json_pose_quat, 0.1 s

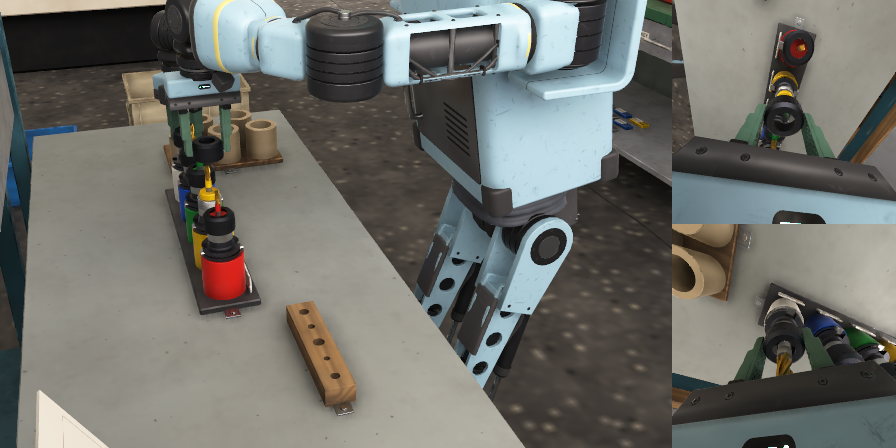R 489 -270 142, 0 0 -100, -58 82 0, 49. L 488 7 235, 0 0 -100, 100 2 0, 50. Base. Camera 650 1184 727, -27 -84 -48, -95 31 0
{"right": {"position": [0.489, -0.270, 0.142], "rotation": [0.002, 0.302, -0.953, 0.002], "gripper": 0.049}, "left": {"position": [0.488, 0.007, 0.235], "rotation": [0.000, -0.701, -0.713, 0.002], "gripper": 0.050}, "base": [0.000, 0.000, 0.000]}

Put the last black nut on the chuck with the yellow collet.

{"right": {"position": [0.491, -0.268, 0.142], "rotation": [-0.003, 0.062, -0.998, 0.000], "gripper": 0.040}, "left": {"position": [0.494, 0.002, 0.231], "rotation": [0.000, -0.694, -0.720, 0.002], "gripper": 0.040}}
